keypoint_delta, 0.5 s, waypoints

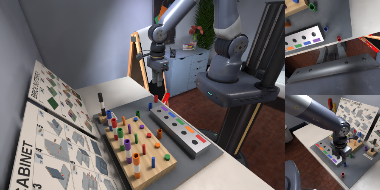R 62 318 639, 1 100 0, -50 1 86, 33. Base. Camera 471, -2 52 85, 100 3 0

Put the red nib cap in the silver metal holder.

R499579537499501500499500500 B500500500
